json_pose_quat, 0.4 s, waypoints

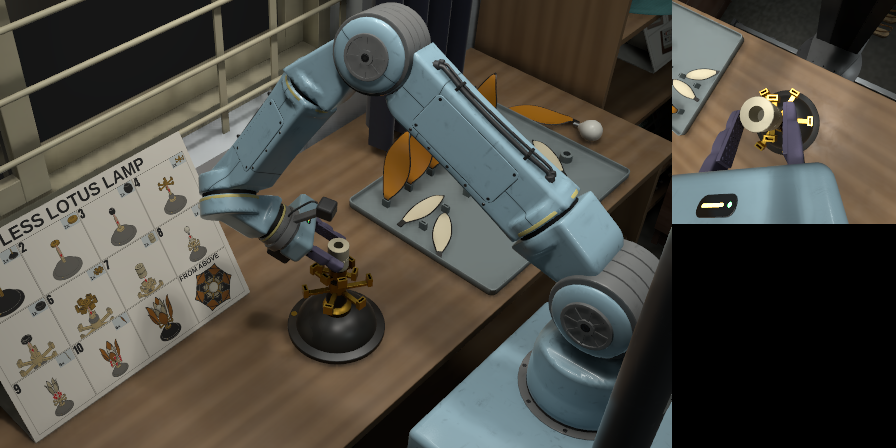R 451 66 175, -61 -50 -62, -64 77 0, 45. Base. Camera -205 781 1139, 50 -54 -67, -73 -69 2
{"arm": {"position": [0.451, 0.066, 0.175], "rotation": [0.411, 0.305, -0.846, 0.146], "gripper": 0.045}, "base": [0.000, 0.000, 0.000]}

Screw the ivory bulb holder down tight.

{"arm": {"position": [0.444, 0.060, 0.177], "rotation": [0.190, 0.450, -0.867, 0.095]}}
